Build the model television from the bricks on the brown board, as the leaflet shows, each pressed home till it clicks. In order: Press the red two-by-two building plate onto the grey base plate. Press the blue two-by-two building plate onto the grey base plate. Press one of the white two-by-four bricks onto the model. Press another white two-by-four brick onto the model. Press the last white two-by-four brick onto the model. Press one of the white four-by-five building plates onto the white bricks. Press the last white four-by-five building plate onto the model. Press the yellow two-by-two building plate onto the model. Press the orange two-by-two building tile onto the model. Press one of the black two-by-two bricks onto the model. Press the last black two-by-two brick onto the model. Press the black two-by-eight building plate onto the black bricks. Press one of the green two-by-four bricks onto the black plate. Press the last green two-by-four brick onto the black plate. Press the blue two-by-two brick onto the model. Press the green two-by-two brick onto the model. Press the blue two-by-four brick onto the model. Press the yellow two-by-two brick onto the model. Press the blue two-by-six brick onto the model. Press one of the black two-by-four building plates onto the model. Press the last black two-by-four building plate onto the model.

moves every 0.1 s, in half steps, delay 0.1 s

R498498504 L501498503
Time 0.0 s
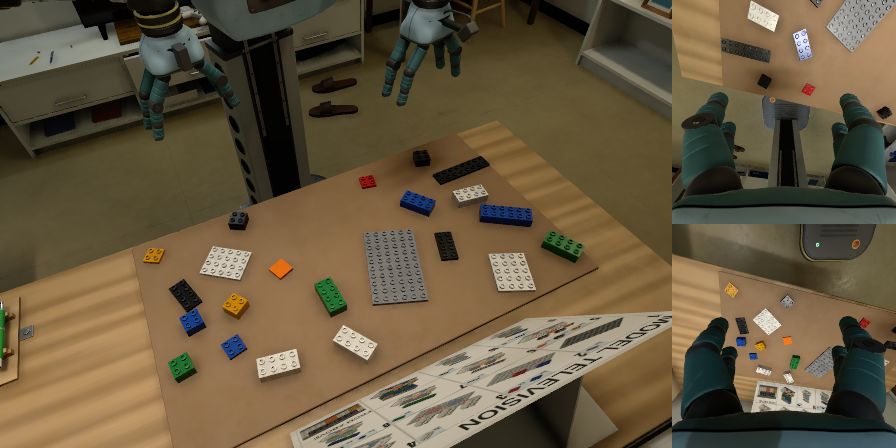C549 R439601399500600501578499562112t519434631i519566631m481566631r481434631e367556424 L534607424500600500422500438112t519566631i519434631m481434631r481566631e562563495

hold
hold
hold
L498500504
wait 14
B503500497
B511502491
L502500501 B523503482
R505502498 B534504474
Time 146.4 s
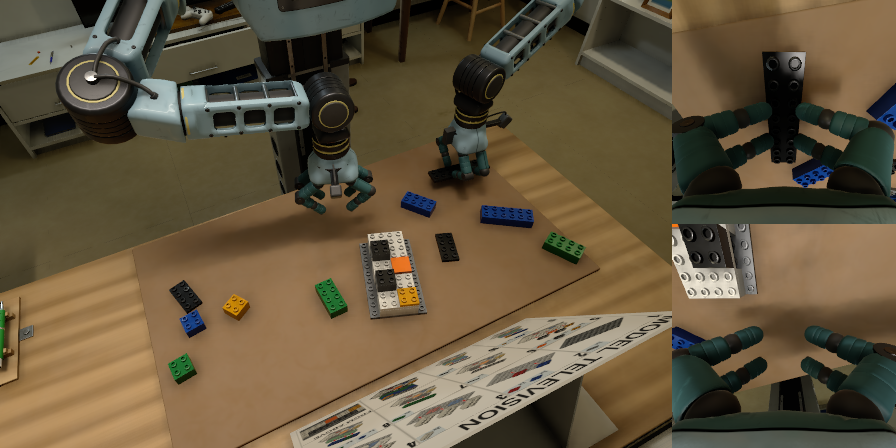C549 R492648391500600498400500491036t519474610i519526610m481525610r481475610e420580377 L557662422500600500524500403020t519518609i519482609m481482609r481518609e610577472

R422498560 L418466382500596500500e444496367
R444508543 L414468377498600499500i500514491m500513491r500488492e435490369
R467512527502500501500 L414468376498600499500
R483512514 L414470376497602501500t500491494i500515490m500515490r500486491
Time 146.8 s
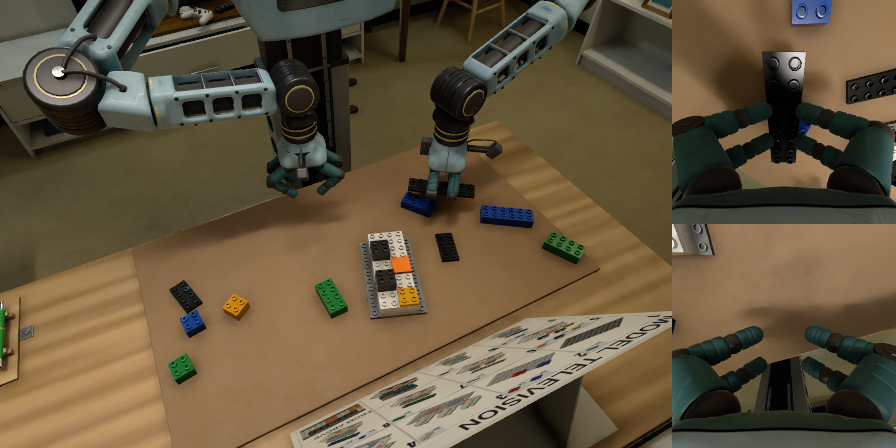C549 R480649400500600499400500491036t519474610i519526610m481526610r481475610e407579382 L542656401500600501465501406020t519518609i519482609m481482609r481518609e598576446

L414470376497602501500
L414470376497602501500t500490493i500516489m500516489r500485490
L414468376497602501500
L417472381497598501500t500489493i500517488m500517488r500484489
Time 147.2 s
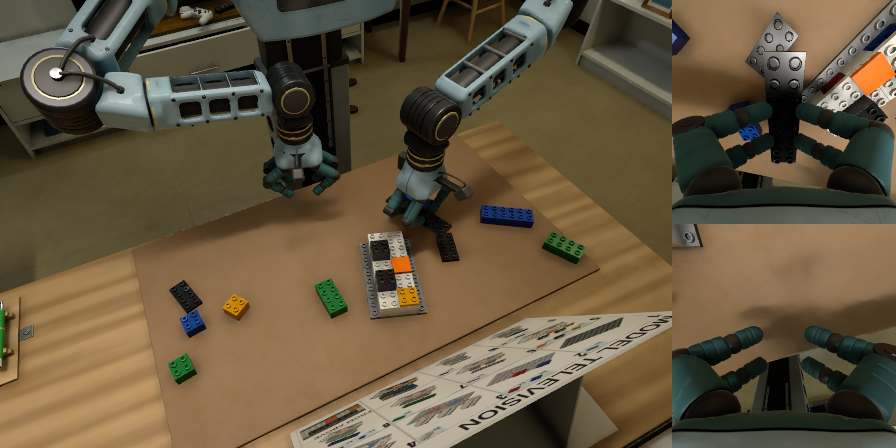C549 R479650401500600500400500491036t519474610i519526610m481526610r481475610e407580382 L528651381500600501420501441020t519518609i519482609m481482609r481518609e581574430

L422480388497592501500
L438496408497576501500
L452510429497560501500
L471518457497536501500
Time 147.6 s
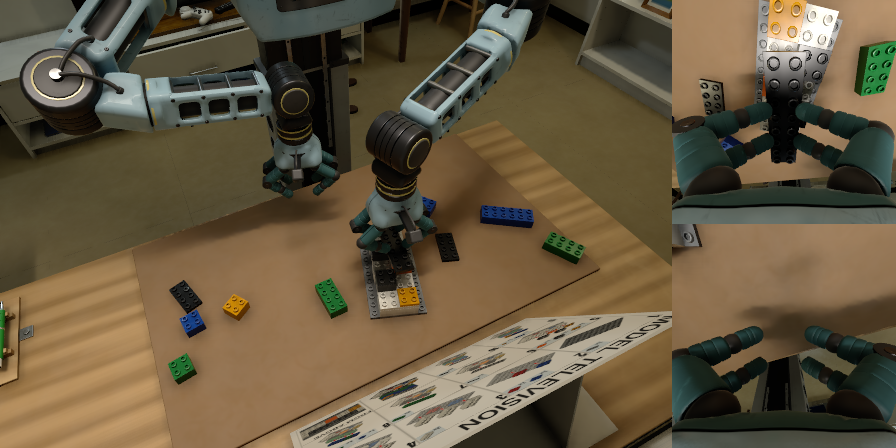C549 R479650401500600500400500491036t519474610i519526610m481526610r481475610e407580382 L516650364500600501402500483020t519518609i519482609m481482609r481518609e562574422

L487520479
L498516495
L503508499497502501500
hold
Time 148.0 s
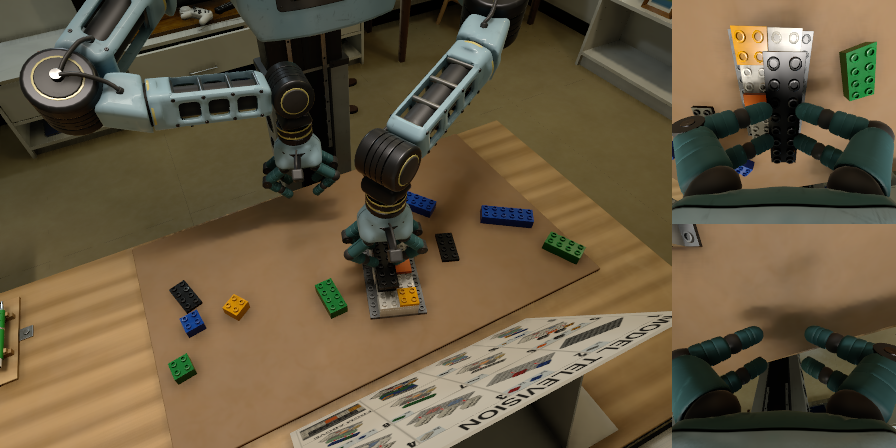C549 R479650401500600500400500491036t519474610i519526610m481526610r481475610e407580382 L514653362500600501400500490020t519518609i519482609m481482609r481518609e557576421

hold
L501500503498500499500
hold
hold
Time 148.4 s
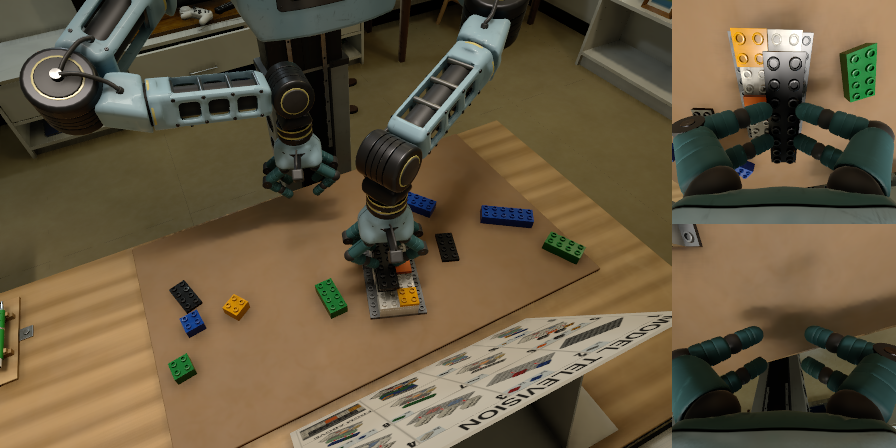C549 R479650401500600500400500491036t519474610i519526610m481526610r481475610e407580382 L514653361500600500400500491020t519518609i519482609m481482609r481518609e558576421

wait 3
R503498503 L503498503
hold
hold
L502498505
hold
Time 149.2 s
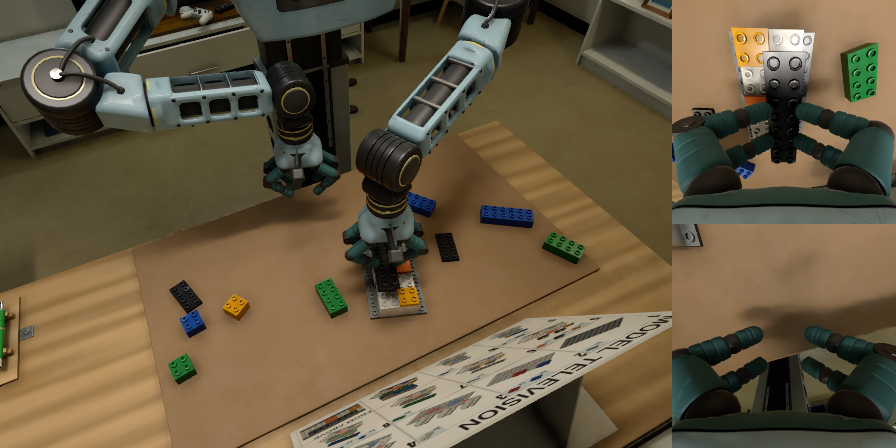C549 R479650401500600500400500491036t519474610i519526610m481526610r481475610e407580382 L515653361500600500400500491020t519518609i519482609m481482609r481518609e558576421

hold
L501500503
hold
L499502502500502500500t500493495i500513491m500513491r500487491
